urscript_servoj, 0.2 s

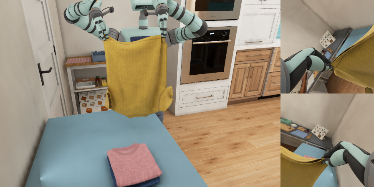R joints 122 77 -94 97 -104 57 -132, 582 -193 493, 22 36 -91, 98 -8 21, 0, tips 11 36 105, 18 41 105, 4 44 106. L joints 101 40 -47 90 99 -130 105, 561 70 492, 20 9 -98, -98 -2 -20, 0, tips 14 -36 105, 18 -43 106, 7 -41 105. Torso joints 278. Base. Camera 1479 -64 588, -92 2 -39, 3 100 -2
servoj([2.1234, 1.3354, -1.6359, 1.6942, -1.8234, 1.0009, -2.3003]) # right
rq_move(255) # right
set_thumb([0.011, 0.036, 0.105]) # right
set_index([0.018, 0.041, 0.105]) # right
set_middle([0.004, 0.044, 0.106]) # right
servoj([1.7555, 0.6922, -0.8239, 1.5731, 1.7319, -2.2747, 1.8350]) # left
rq_move(255) # left
set_thumb([0.014, -0.036, 0.105]) # left
set_index([0.018, -0.043, 0.106]) # left
set_middle([0.007, -0.041, 0.105]) # left
set_torso([0.278])
set_base([0.000, 0.000, 0.0000])

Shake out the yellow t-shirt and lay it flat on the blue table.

servoj([2.0864, 1.2898, -1.6405, 1.6268, -1.8913, 0.9357, -2.2585]) # right
set_thumb([0.016, 0.065, 0.089]) # right
set_index([0.015, 0.023, 0.095]) # right
set_middle([0.004, 0.032, 0.099]) # right
servoj([1.7273, 0.6482, -0.8155, 1.5290, 1.5651, -2.1970, 1.7585]) # left
set_thumb([0.016, -0.066, 0.089]) # left
set_index([0.015, -0.022, 0.095]) # left
set_middle([0.004, -0.031, 0.099]) # left
set_base([0.000, 0.000, 0.0002])
